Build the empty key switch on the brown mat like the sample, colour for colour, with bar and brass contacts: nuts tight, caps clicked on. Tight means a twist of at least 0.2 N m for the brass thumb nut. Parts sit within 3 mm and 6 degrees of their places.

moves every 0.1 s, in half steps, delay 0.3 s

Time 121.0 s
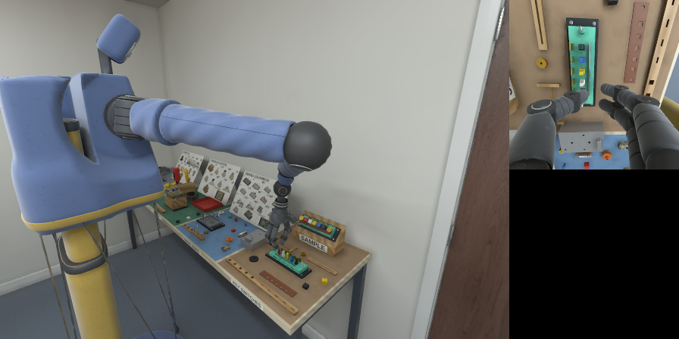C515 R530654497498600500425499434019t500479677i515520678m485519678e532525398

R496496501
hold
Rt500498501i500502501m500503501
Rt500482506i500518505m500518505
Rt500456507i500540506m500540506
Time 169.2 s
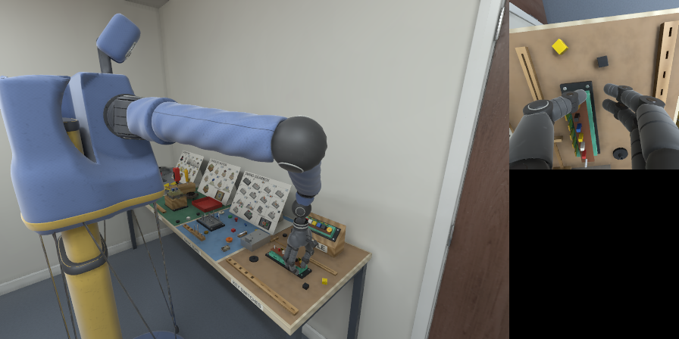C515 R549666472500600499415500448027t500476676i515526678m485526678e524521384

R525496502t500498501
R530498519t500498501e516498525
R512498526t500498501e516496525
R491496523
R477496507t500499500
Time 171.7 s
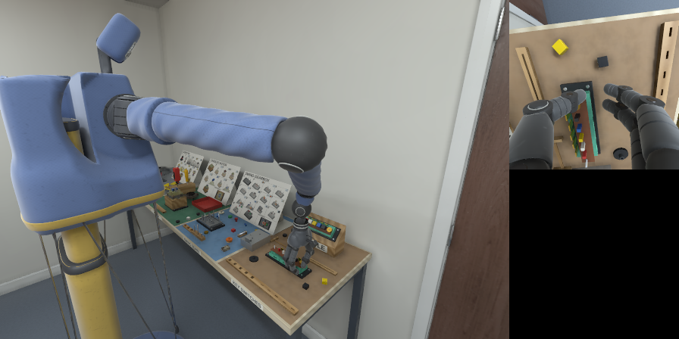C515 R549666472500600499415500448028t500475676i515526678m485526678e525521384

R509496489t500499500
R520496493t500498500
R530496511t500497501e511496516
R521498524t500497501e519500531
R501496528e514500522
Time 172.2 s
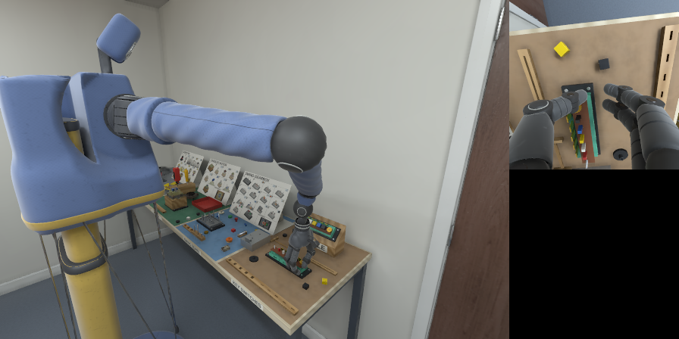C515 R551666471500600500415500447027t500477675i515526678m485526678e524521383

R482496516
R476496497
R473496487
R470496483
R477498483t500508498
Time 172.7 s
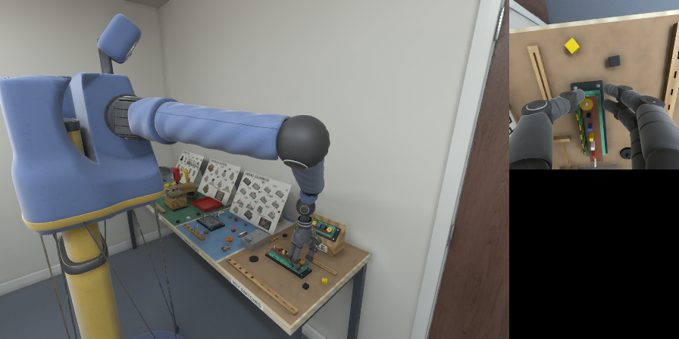C515 R553666475500600500415500447032t500471677i515526678m485526678e527521388

R494498484t500511498
R513498494t500510498
R529498512500498500500t500504499
R522498523t500499500
R501498526t500497501
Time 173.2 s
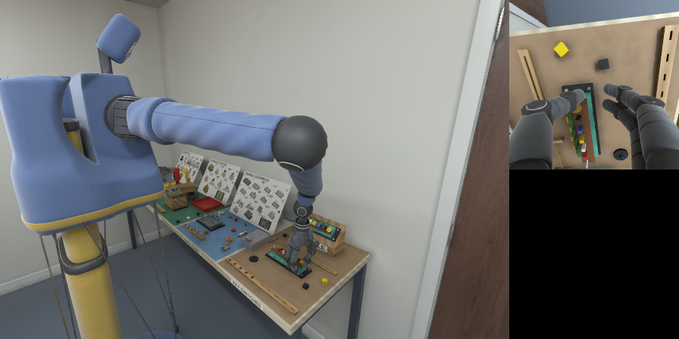C515 R551666471500600500415500447029t500474676i515526678m485526678e524521383

R482496516
R475496498
R473496487
R470496483
R471498488t500509498
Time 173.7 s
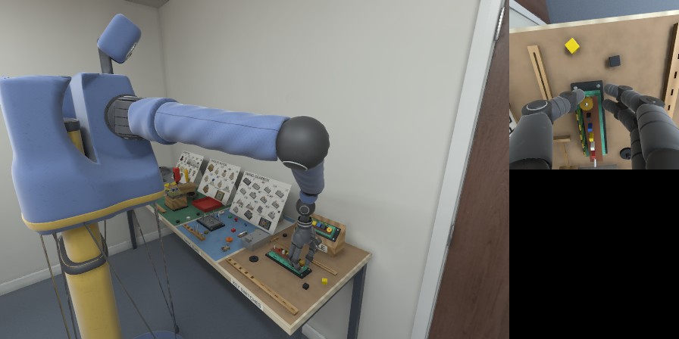C515 R553666475500600500415500447035t500469678i515526678m485526678e526521386

Rt500510497
Rt500509497
Rt500506498
hold
hold
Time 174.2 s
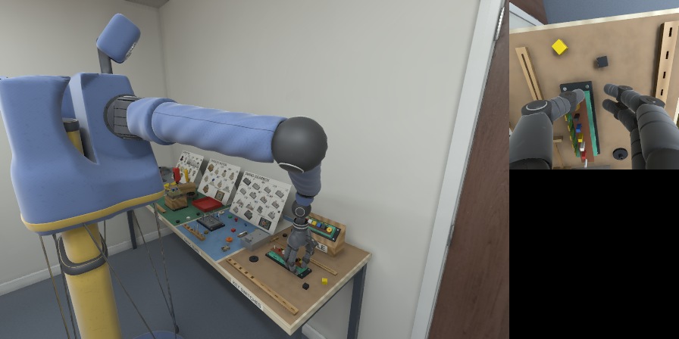C515 R549666472500600500415500448031t500472677i515526678m485526678e524521383

R505494496t500501500
R516494489t500499501
R527496501t500497501
R530498519t500496501e516496525
R513498528
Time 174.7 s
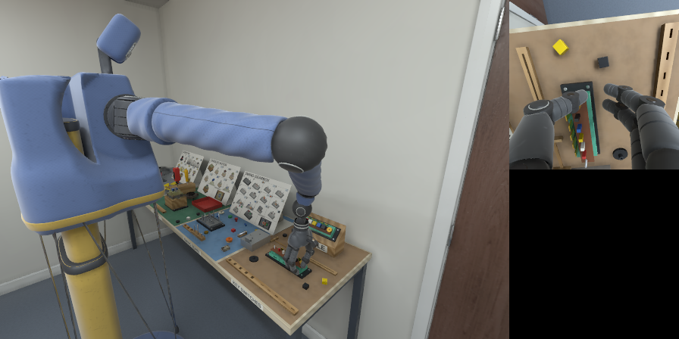C515 R550666471500600500415500447026t500477675i515526678m485526678e524521384

R491496523
R477496507
R474494491
R470496483
R472498482t500507499
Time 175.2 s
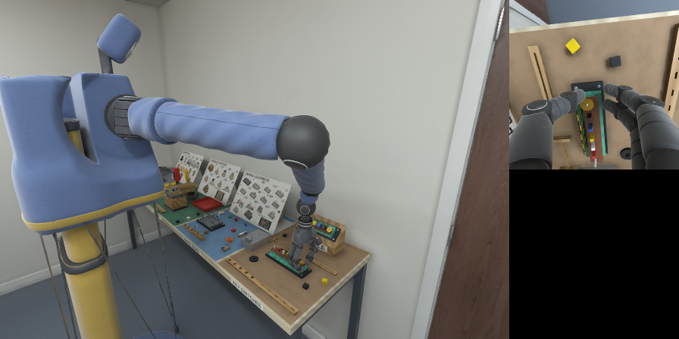C515 R554666475500600500415500447031t500472677i515526678m485526678e527521388

R486498483t500511498
R504498486t500512497
R521498503t500509498
R528498521t500501500
R512498526t500497501
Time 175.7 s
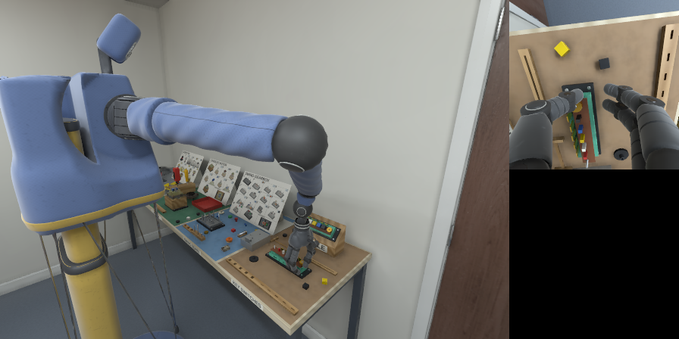C515 R550666471500600500415500447031t500472677i515526678m485526678e524521383

R491498521
R478496505
R472494492t500499500
R469496485
R470498483t500507498
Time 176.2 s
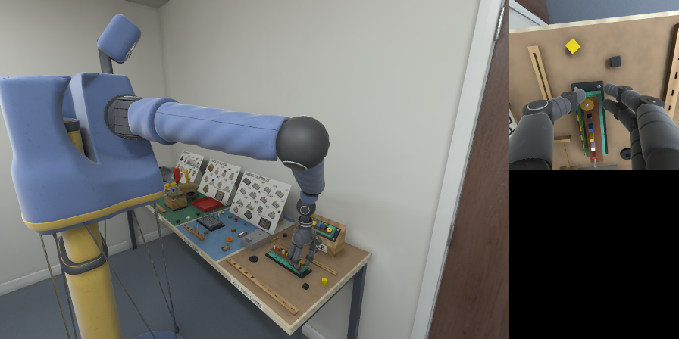C515 R554666475500600500415500447031t500472677i515526678m485526678e527521388

R477498491t500511498
Rt500514497
Rt500512497
R494496505t500507498
hold
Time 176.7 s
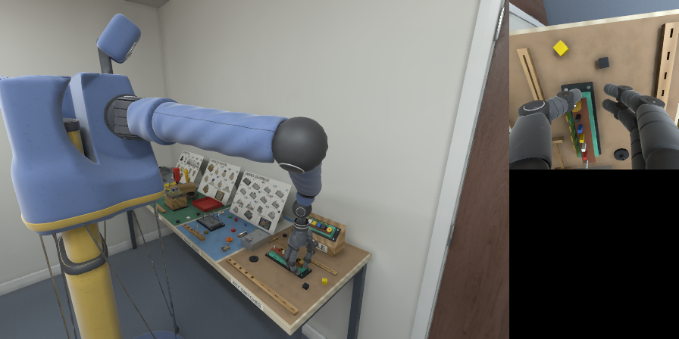C515 R549666472500600500415500448033t500470677i515526678m485526678e524521383

hold
R503496495
R513496491t500504499
R525496502t500498501
R530496519t500495501e515498524
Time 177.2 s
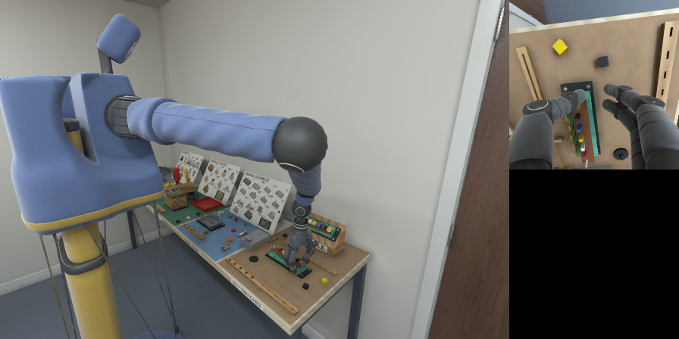C515 R549666472500600500415500448028t500476676i515526678m485526678e524521384

R512498526t500495501e518500530
R491496523t500497501e511500519
R477496507
R472496489
R469496485
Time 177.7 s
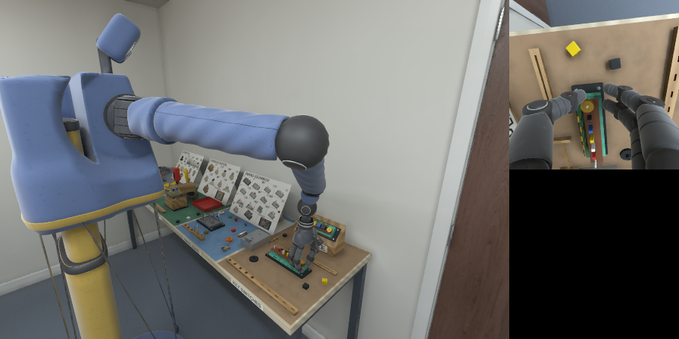C515 R554666475500600500415500447029t500474676i515526678m485526678e527521387

R470498483t500507498
R486498483t500511497
R503498485t500515497
R520498502t500513497
R528498518t500503499
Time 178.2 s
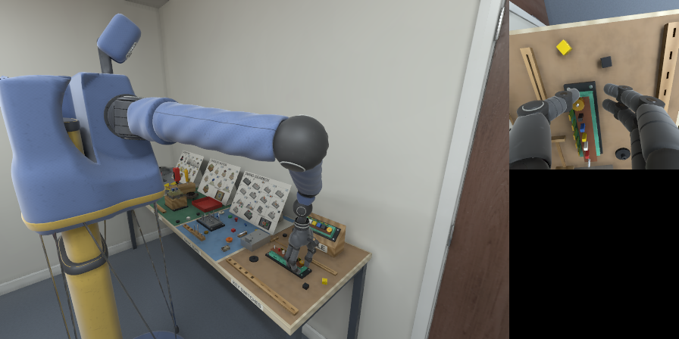C515 R550666472501600500415501448040t500463678i515526678m485526678e525521384

R512498526t500497501
R491498523
R478496508
R472494492t500499500
R470496483
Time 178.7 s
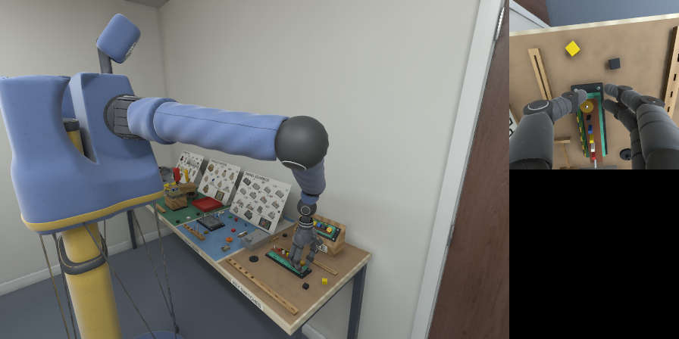C515 R554666475500600500415500447028t500475676i515526678m485526678e526521387

R470498483t500507498
R475498490t500513497
Rt500518497
Rt500521496
Rt500523495
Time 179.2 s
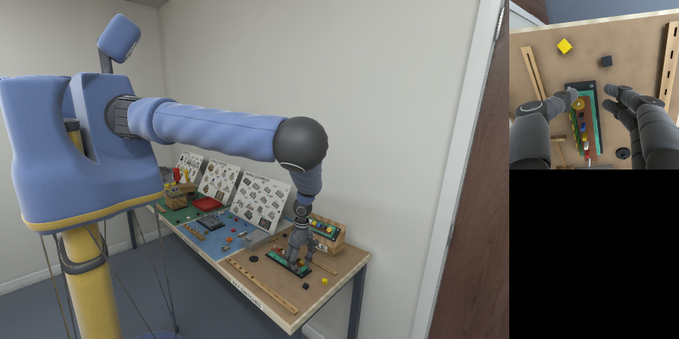C515 R550666473501600500415501448044t500460679i515526678m485526678e525521384

Rt500525494
Rt500526494
R486494496t500526493
R503480492t500510497
R514474498500484500500t500493502
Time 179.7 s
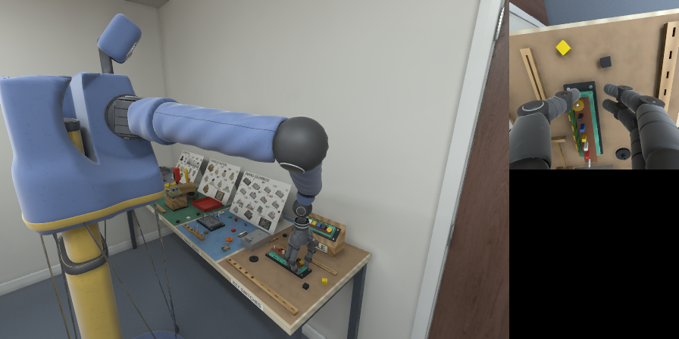C515 R550666472501600500414501448035t500468678i515526678m485526678e524521384

R518476521500454500500t500487504e514490522
R518486543500432500500t500488503
R517500551500426500500t500493502
R510514539500440500500
R503516519
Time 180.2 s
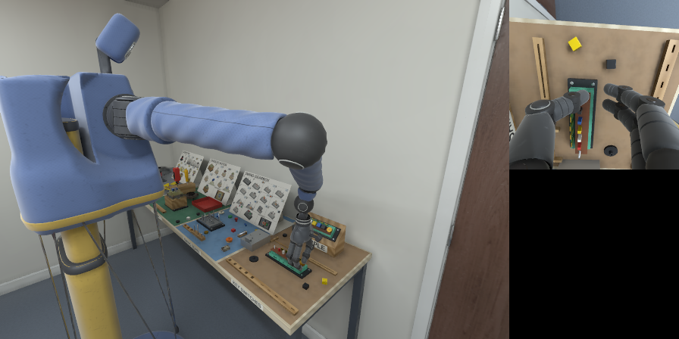C515 R552661475500600500430500429026t500478675i515526678m485526678e525520384

R497512503
R495504497499504498500
R496498498500506500500
hold
hold
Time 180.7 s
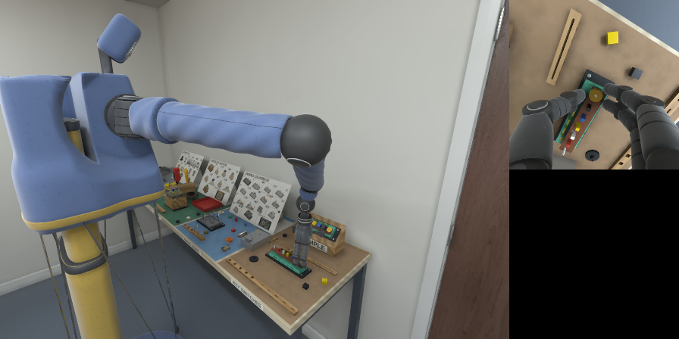C515 R555665481500600500457500410030t500473677i515526678m485526678e529521392

Rt500504500i500498501m500497500
Rt500505500i500496501m500495500
Rt500505500i500496500
Rt500505500i500494500m500495500
Rt500505500i500494500m500495500
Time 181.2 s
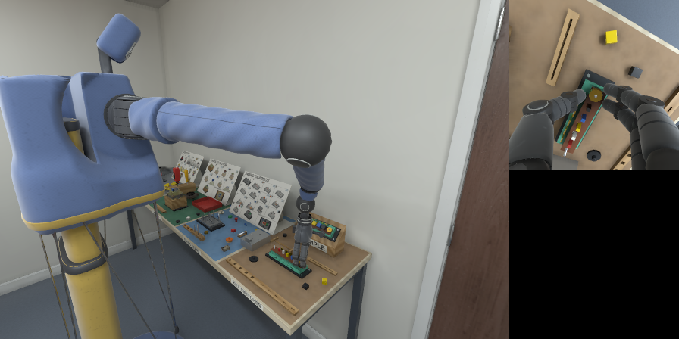C515 R555665481500600500455500411025t500476677i515524678m485524678e530521392

Rt500505500i500495500m500495500
Rt500500499i500494500m500495500
Rt500504499i500497499m500498500
Rt500512495i500491496m500492497
Rt500521491i500485493m500487494
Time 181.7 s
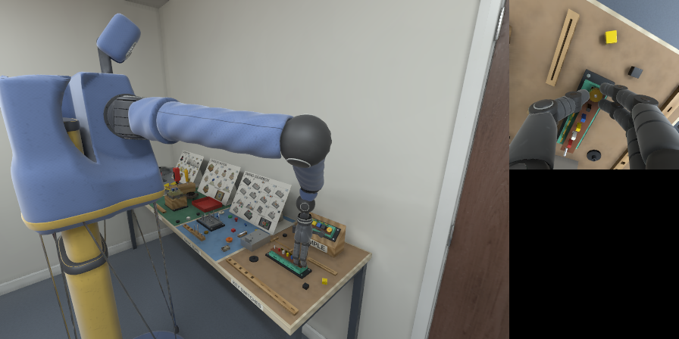C515 R555665481500600500455500411015t500480677i515518679m485518679e530521392

R497498500499502498500t500523490i500483493m500484493
R497498500499520498500t500522490
R499498498500542500500
R497498497500552500500e500502500
R497504497500556500500t500511495i500487495m500488495
R496504498500556500500
R496504498500554500500t500511495i500487495m500488495
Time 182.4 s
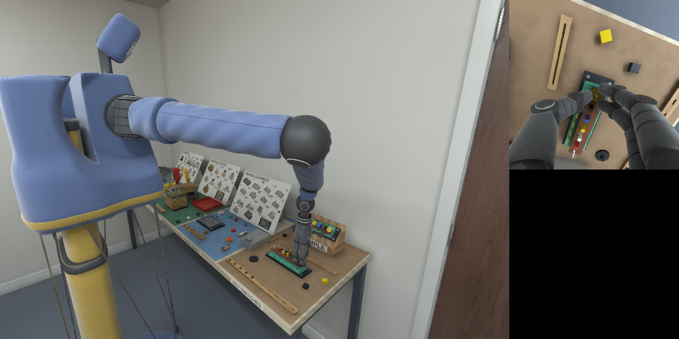C515 R555665481500600500441500419002t500490673i515515677m485515677e529521392

R496504498500534500500
R497504500498514501500
hold
R497504500500502500500
hold
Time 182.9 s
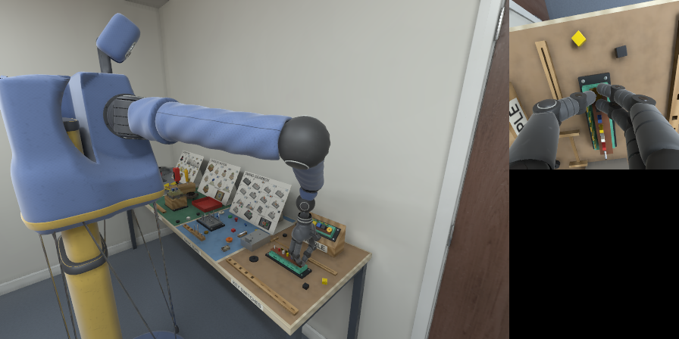C515 R555664481501600500412501453000t500491673i515514677m485514677e529522391

Rt500512494i500487494m500487495
Rt500506497i500492496m500492497
Rt500493501i500503499m500503499
Rt500483504i500512501m500511501
R497504500t500480505i500514502m500513502
Rt500478506i500513502m500512502
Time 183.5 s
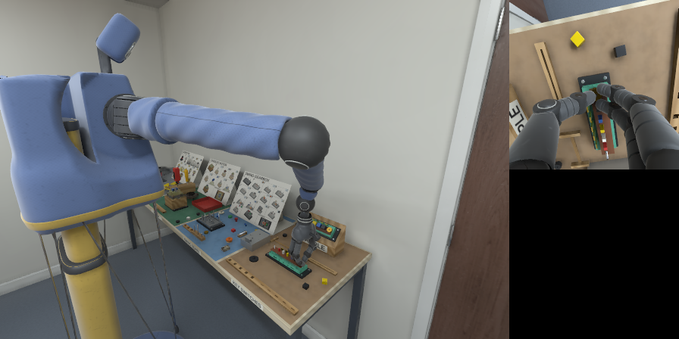C515 R555664481501600500411500454000t500491673i515514677m485514677e529522391

Rt500484504i500505501m500505501
Rt500497500i500501500
R496492501t500502499
R494474500500498500500t500504499
R494452502500494500500
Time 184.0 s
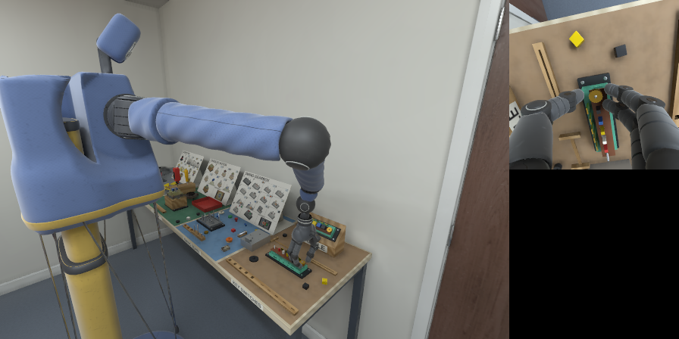C515 R555666481500600500411500454035t500469677i515527678m485527678e529522392

R477438517500484500500e499480496
R454438532500472500500e504478505
R433454547500464500500
R419482556498464501500
R413496561498464501500
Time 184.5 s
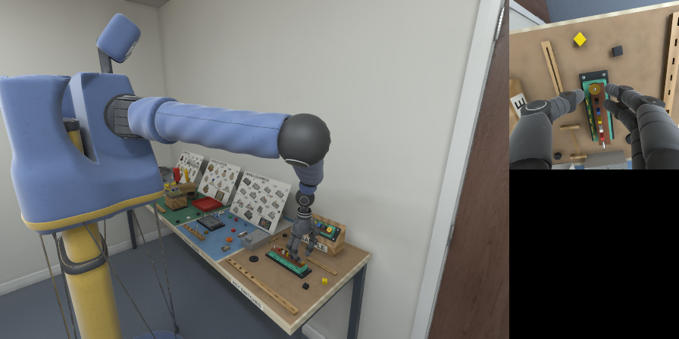C515 R553657482500600500414500449033t500471677i515527678m485527678e528519390

R413498561500464500500
R412498560500464500500e526506554
R412496560498462501500e529504565
R413496559500464503500e526506567
R412498560501464502500
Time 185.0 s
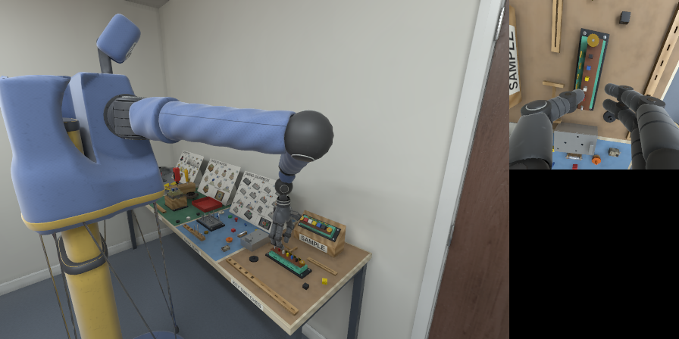C515 R530652499501600500439500421033t500472677i515527678m485527678e535519403

R412498560500464500500
R413498561500462500500
R413498561501464502500e519514589
R413498559500464503500e517510596
R413496559498464501500e515514600
